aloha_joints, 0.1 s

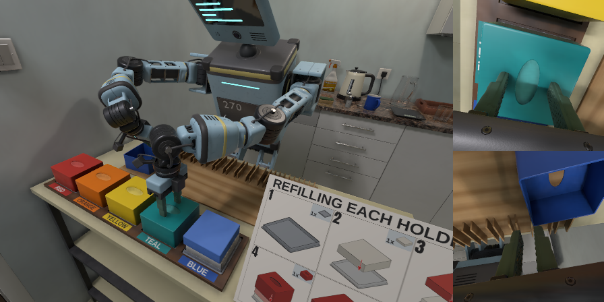R joints 122 32 -110 81 -58 104 39, 452 -225 934, -61 -8 -79, 13 -99 -1, 16. L joints 105 -4 -73 37 70 -91 -50, 641 25 888, 0 -1 -100, -100 -1 0, 52. Torso joints 417. Base. Camera 988 368 1339, -78 -39 -49, -47 88 5
[1.827, -0.072, -1.274, 0.642, 1.222, -1.592, -0.880, 0.47, 2.132, 0.564, -1.919, 1.421, -1.008, 1.821, 0.682, 0.15, 0.417, 0.000, 0.000, 0.000]

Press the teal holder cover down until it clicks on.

[1.811, -0.086, -1.280, 0.606, 1.218, -1.568, -0.900, 0.47, 2.133, 0.560, -1.918, 1.409, -1.008, 1.826, 0.676, 0.15, 0.416, 0.000, 0.000, 0.000]
